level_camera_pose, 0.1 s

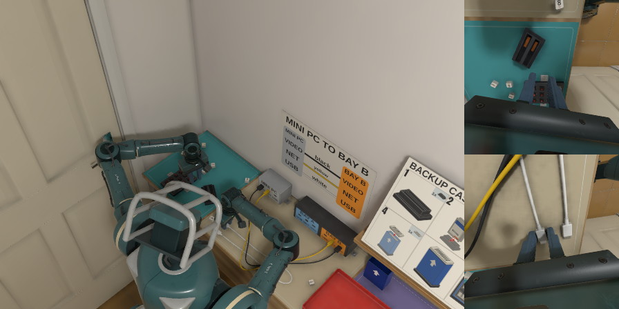R -69 1686 1139, -12 99 11, -68 0 -73, 22. L -191 1581 1289, 0 100 0, -86 0 -51, 23. Base. Camera 2500, -2 75 67, 100 3 0
R483921535488599511432500427022 L452895572500600500414500449023 B500500500

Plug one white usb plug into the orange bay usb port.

R483921535488599511432500427000
